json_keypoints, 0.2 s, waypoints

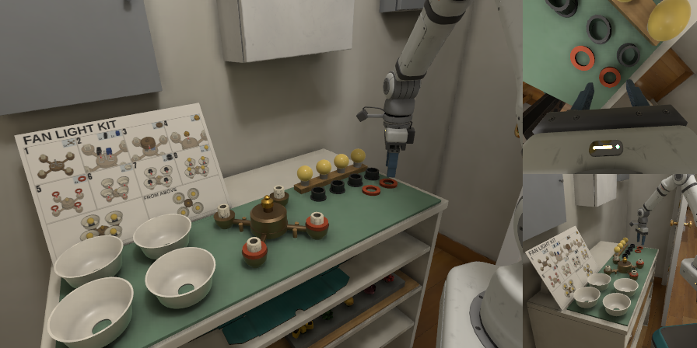R 322 -442 62, 1 0 -100, 22 -98 0, 60. Base. Camera 216 378 429, 49 -76 -43, -85 -52 -7
{"arm": {"points": [321.0, -441.6, 182.2, 313.1, -402.9, 62.0, 330.6, -480.9, 62.3]}, "base": [0.0, 0.0, 0.000]}

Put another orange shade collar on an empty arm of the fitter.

{"arm": {"points": [321.6, -440.8, 161.0, 314.1, -402.1, 40.8, 330.9, -480.1, 41.1]}, "base": [0.1, 0.0, 0.000]}
